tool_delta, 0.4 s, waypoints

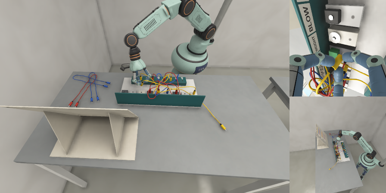R -30 568 615, 21 90 -38, 55 22 81, 16, tips 0 -14 132, 16 9 142, -12 9 133. Base. Camera 688, -2 74 67, 100 2 0

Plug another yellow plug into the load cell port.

R516506528501500501485t500505497i500500500m505493495 B500500500
